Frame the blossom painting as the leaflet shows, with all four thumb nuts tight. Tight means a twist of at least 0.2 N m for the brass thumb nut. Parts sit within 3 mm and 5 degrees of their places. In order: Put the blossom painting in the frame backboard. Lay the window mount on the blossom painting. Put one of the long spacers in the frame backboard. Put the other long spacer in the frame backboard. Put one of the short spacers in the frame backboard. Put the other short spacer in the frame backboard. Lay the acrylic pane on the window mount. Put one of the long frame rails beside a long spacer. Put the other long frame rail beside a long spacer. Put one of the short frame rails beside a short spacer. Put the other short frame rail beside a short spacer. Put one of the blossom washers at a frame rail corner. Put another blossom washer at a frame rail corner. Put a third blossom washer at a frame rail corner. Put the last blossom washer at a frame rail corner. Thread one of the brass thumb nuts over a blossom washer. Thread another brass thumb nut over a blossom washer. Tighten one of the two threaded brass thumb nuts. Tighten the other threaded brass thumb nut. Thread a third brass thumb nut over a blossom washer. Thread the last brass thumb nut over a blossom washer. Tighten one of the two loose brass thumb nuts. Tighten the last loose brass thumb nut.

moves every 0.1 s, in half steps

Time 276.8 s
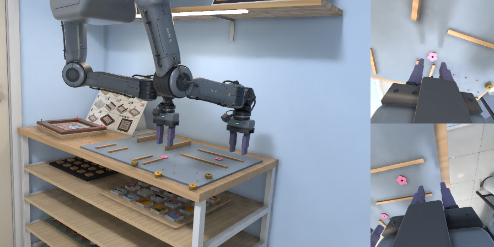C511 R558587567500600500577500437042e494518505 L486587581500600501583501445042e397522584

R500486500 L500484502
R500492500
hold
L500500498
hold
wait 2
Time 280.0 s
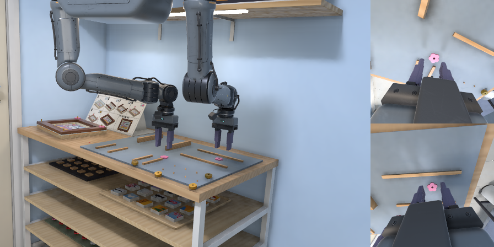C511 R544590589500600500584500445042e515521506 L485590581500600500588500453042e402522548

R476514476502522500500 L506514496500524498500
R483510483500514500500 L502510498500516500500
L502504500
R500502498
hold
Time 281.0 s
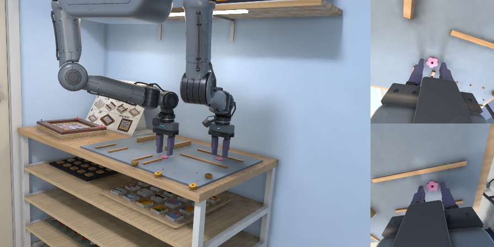C511 R542597586500600499578500437042e513521503 L486597581500600500583500445042e404522548

R500524498 L500524500
R498516500 L500516498
R500508500 L500508500
hold
R500500500
hold
R500500500500500500460 L500500500500500500460
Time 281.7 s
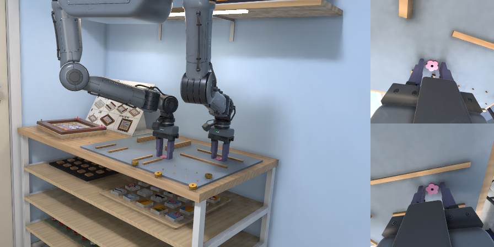C511 R542600586500600500578500437042e513521503 L486600581500600500583500445042e405522548

R500500500500500500460 L500500500500500500460
R500500500500500500460 L500500500500500500460
hold
L500500500500500500460
R500500500500500500469
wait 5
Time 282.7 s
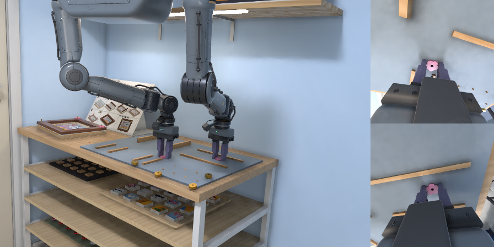C511 R542600586500600500578500437030e513521503 L486600581500600500583500445030e405522548

R500486500 L500486500
R500472500 L500472500
R500458500 L500458500
R500448500 L500448498
R500450500 L500450498
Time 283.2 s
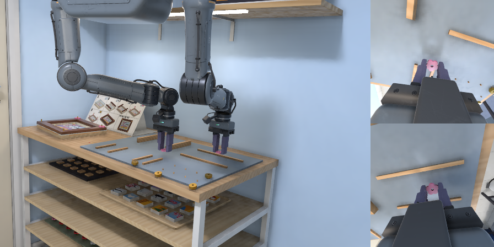C511 R542591586500600500578500437030e512522501 L486591580500600500583500445030e403522548

R500458500 L498458500
R500470500 L500470502
R500480500 L500480500
hold
R500498500 L500498500
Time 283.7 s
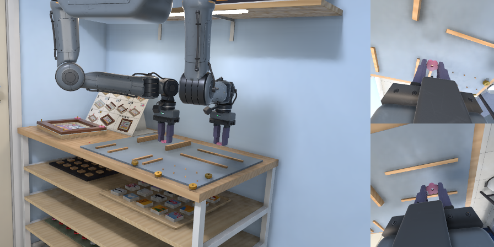C511 R542584586500600500578500437030e512522501 L486584580500600500583500445030e401522549

hold
hold
hold
B500501500
B501505502
B504512506
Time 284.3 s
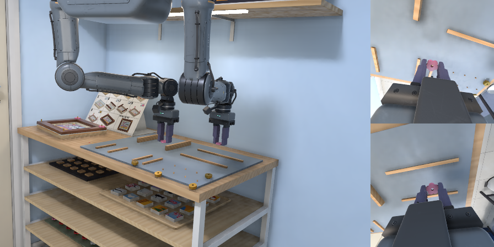C511 R541584587500600500578500438030e511522501 L485584581500600500583500445030e401522550

B507520511
B510529516
B512536520
B513543524
B515550527
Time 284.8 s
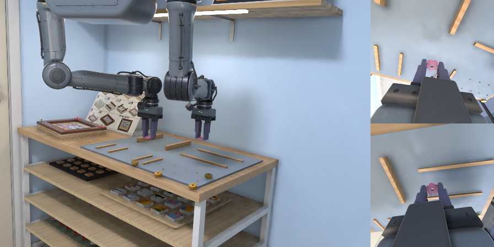C511 R521584607500600500583500444030e499522518 L465584598500600500587500451030e386522559

B517555529
B518559532
B519562534
B519564535
B520566536
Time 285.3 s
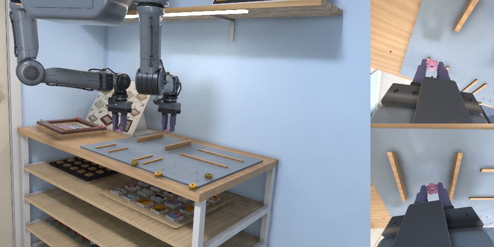C511 R481584639500600500589500455030e472522547 L427584623500600500593500463030e355522573

B520566536
B519565535
B519562534
B518558532
B517554529
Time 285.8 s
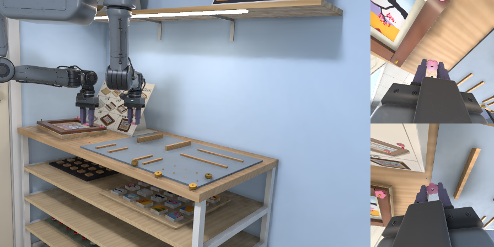C511 R437584667500600500594500467030e440522574 L386584643500600500597500475030e320522585

B515549526
B513543523
B511536520
B509528516
B507520511
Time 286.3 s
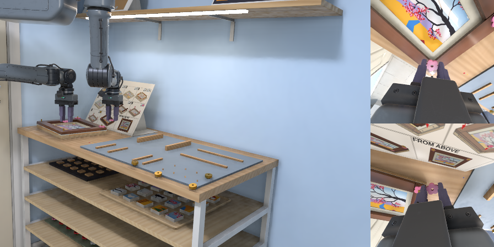C511 R411584679500600500596500474030e417522589 L361584652500600500598500482030e297522589

B504511506
hold
hold
hold
hold
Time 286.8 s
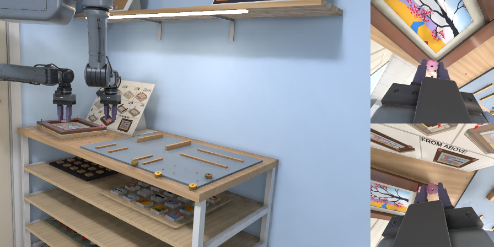C511 R408584681500600500597500475030e415522591 L359584653500600500599500483030e294522590

hold
hold
hold
hold
R489500489500506500500 L485500511500502500500
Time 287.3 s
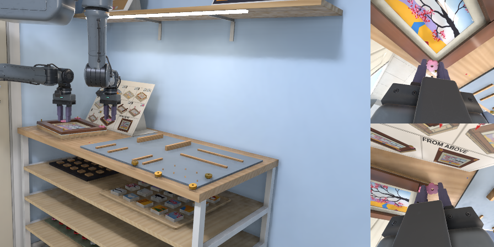C511 R407584681500600500597500475030e415522591 L358584653500600500599500483030e294522590

R473500478500514500500 L470500524500506500500
R455500461500524500500 L449500539500510500500
R441500450500530500500 L432500552500514500500
R432500441500536500500 L422500561500516500500
R428500439500538500500 L420500565500516500500
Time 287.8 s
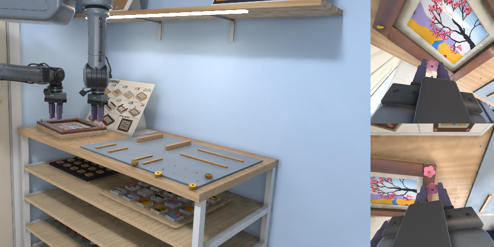C511 R392584668500600500586500449030e416522582 L341584666500600500596500472030e294522590

R426500437500538500500 L419500567500516500500
R426500437500540500500 L419500567502516502500
R426500437500540502500 L422500563502516502500
R428500437500538502500 L426498559500514500500
R430500439498536500500 L439502550500512500500
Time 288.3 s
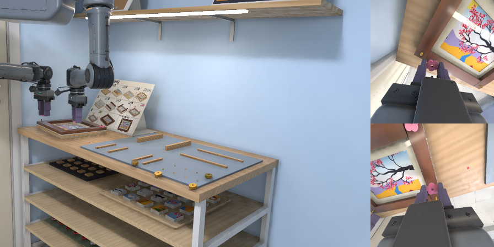C511 R372584650500600500561500421030e420522576 L320584684500600500591500458030e295522596

R437502446498534500500 L453506539500510500500
R451504457500528500500 L470512522502506500500
R462508467500522500500 L487516509
R479514481 L498512502
R490516493 L500504502
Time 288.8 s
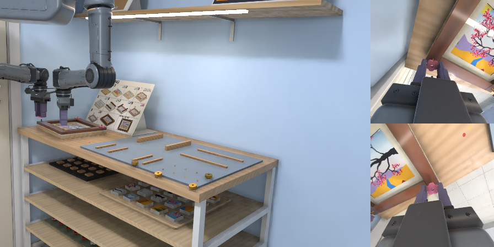C511 R361586641500600500545500411030e421522577 L315587688500600500589500454030e294521600

hold
hold
hold
hold
hold
hold
R502500500 L502500500
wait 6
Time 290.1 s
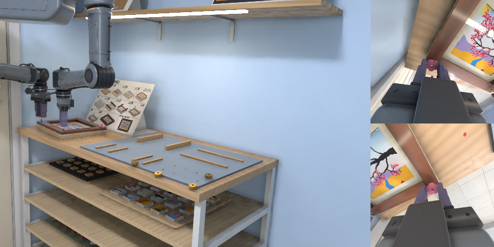C511 R362587641500600500545500411030e420522576 L315587688500600500589500454030e294521600

R500510500 L502504500498502500500
R500518502 L502508502
R498518500 L502510502
R498514500 L500510500
R500516500 L500510498
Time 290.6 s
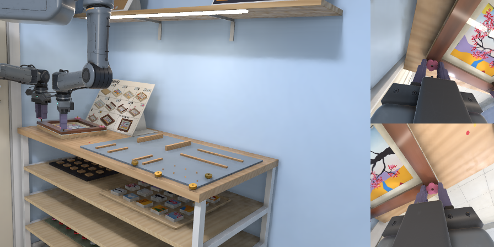C511 R362590641500600500545500411030e418522575 L316589688500600499589500454030e295521601

R500520500 L498512500
R498512500 L498516500
L500518500
R500500500
L500504500
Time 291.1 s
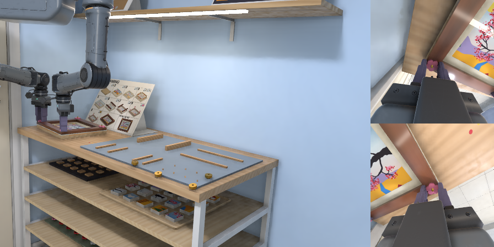C511 R361593641500600500545500411030e416522574 L315593688500600499589500454030e294521602

hold
hold
R500500500500500502511 L500498500500500502511
hold
hold
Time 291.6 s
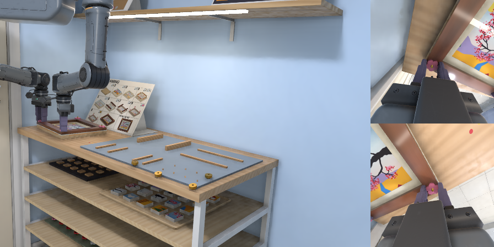C511 R361593641499600500545500411030e416522573 L315593688499600499589500454030e294521602

hold
hold
hold
R500498500
R500488500 L500490500
R500478500 L500476500
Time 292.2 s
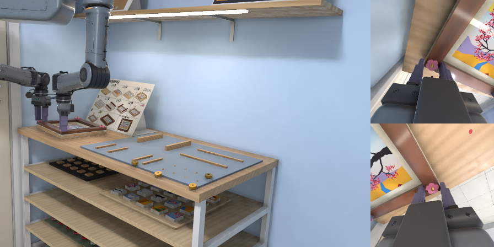C511 R361592641499600500545500411041e417522574 L315592688499600499589500454041e294521602

R500470500 L500468500
R500466500 L500468500
R502472502 L500474500
R500482500 L502482500
hold
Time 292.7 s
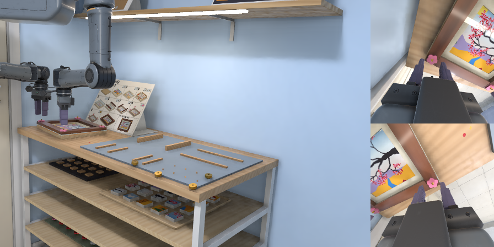C511 R362584641499600500545500411041e421522576 L315584688499600500589500454041e295521601

R500498500
hold
hold
hold
B498496494
B494489484
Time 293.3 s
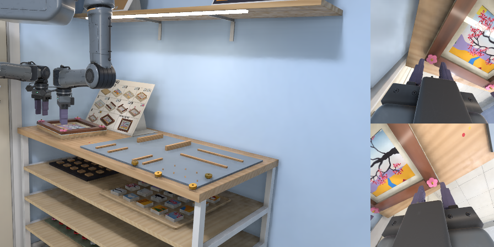C511 R362584641499600500544500410041e421522576 L316584688499600499588500453041e295521601

B490482474
B486475463
B483469453
B479464445
L502500498 B476459438
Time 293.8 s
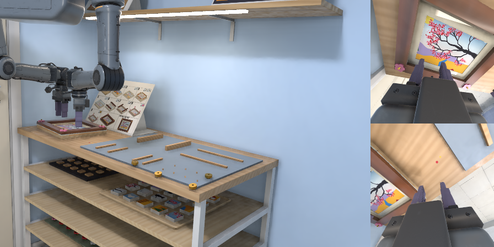C511 R386584630499600500530500405041e435522556 L348584683499600500580500440041e314521600

B473455432
B472452427
B470451424
B469450422
B469450422
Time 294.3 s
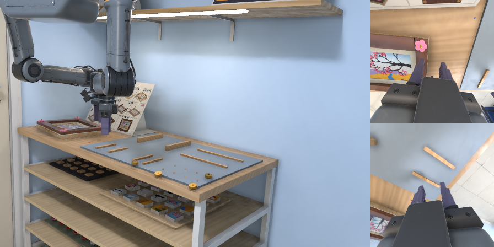C511 R421584603499600500506500400041e450522515 L397584665499600500563500422041e347521591

B471451424
L498500500500500498500 B472453428
B474456433
B476460439
B480464446
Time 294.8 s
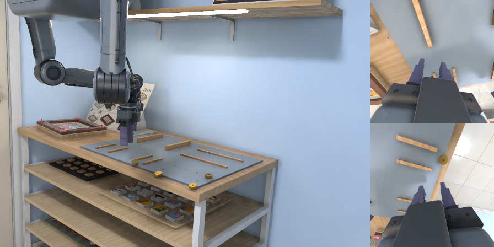C511 R452584561499600500476500403041e454522474 L447584626500600500537500407041e374521574

B483470455
B487477465
B491484475
B495490486
hold
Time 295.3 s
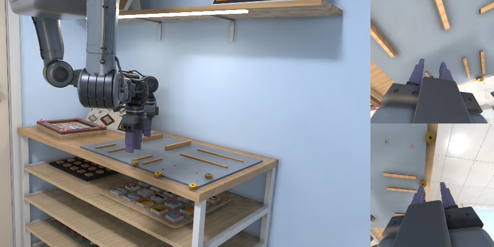C511 R460584542499600500464500407041e452522454 L464584607500600500525500403041e385521564

hold
hold
hold
hold
R513500489500486498494 L499500482500494500494
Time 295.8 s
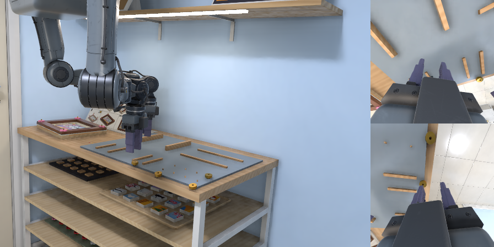C511 R460584542499600500464500407041e452522455 L464584608500600500525500403041e385521564

R529500480500472496500 L497500460500486500500
R549500461500454494500 L497500430500476500500
R563500450501438492500 L494500407500468500500
R574498445501428492500 L495502395500464500500
R578498445501424490500 L495502391500462500500
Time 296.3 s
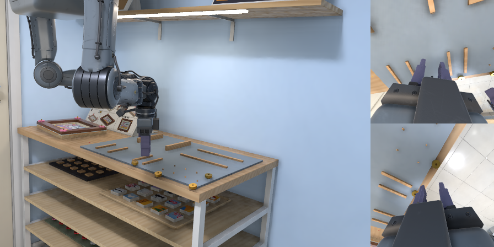C511 R475584531505600502512501401035e452520443 L463584587500600500548500412035e377522558

R580498443501422490500 L495500393500462500500
R580498443501422490500 L493500391500462500500
R578500445501424490500 L493500395500464500500
R578500445501424488500 L495502401498466500500
R578498445501422488500 L497512424498472500500
